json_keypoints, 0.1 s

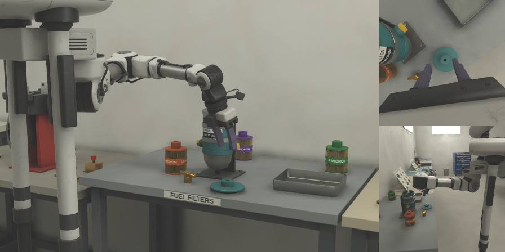R 670 -127 148, 33 0 -94, -2 -100 -1, 51. Base. Camera -427 -1352 466, 60 78 -16, 79 -61 0
{"arm": {"points": [630.6, -126.9, 261.8, 670.7, -91.0, 148.8, 669.2, -162.2, 148.0]}, "base": [0.0, 0.0, 0.000]}

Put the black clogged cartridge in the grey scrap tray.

{"arm": {"points": [637.1, -117.6, 313.7, 676.5, -81.0, 200.7, 676.3, -152.2, 200.0]}, "base": [0.1, 0.0, 0.000]}
